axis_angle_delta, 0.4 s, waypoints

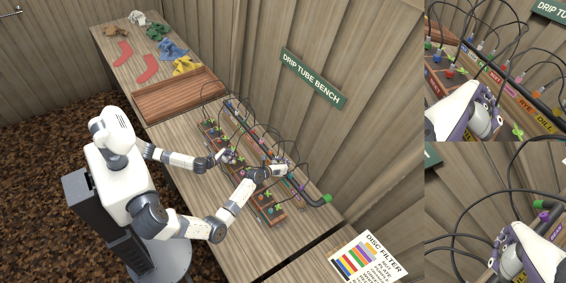R 782 -124 1006, 72 59 -36, 64 -77 3, 0, tips 18 37 104, 19 51 106, 7 45 63, -10 43 56, -22 42 51. L 602 36 928, 75 -55 -36, -59 -81 0, 0, tips 19 -38 104, 20 -50 105, 7 -45 63, -10 -42 56, -22 -41 51. Base. Camera 78 -638 2204, 29 53 -80, 87 -49 -1

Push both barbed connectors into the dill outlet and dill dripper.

right position: -0.9 -0.5 0.4; rotation: 0.01 0.94 -0.34 0.9; gripper: 3.5; thumb: -0.3 -2.5 1.0; index: -0.4 3.4 0.8; middle: 0.0 -0.1 0.8; ring: 0.0 -0.3 0.7; little: 0.0 -0.1 0.5
left position: -0.2 0.4 0.6; rotation: 0.29 0.90 0.33 0.5; gripper: 1.0; thumb: -0.2 1.0 0.4; index: -0.2 -1.7 0.2; middle: 0.0 0.2 1.2; ring: 0.0 0.2 0.9; little: 0.1 0.2 0.5
base: 0.0 0.1 0.0
